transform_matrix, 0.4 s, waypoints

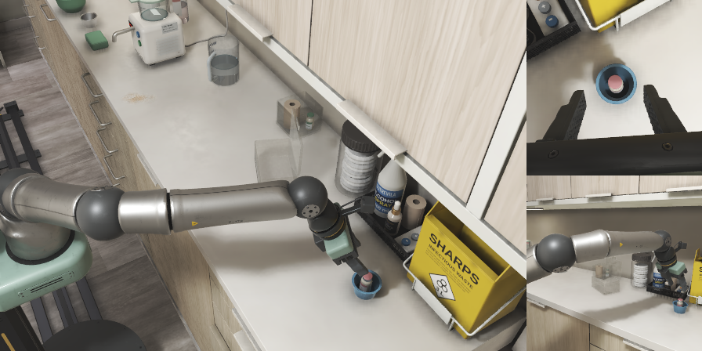R 599 -528 126, 49 -22 -85, -42 -91 -1, 60. Base. Camera 77 -1027 1024, 37 62 -69, 86 -50 0
matrix: 0.766 -0.421 0.485 0.599 -0.359 -0.907 -0.220 -0.528 0.533 -0.005 -0.846 0.126; gripper: 0.060
base: 0.000 0.000 0.000

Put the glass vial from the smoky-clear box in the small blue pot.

matrix: 0.768 -0.420 0.484 0.587 -0.358 -0.908 -0.219 -0.522 0.531 -0.005 -0.847 0.161
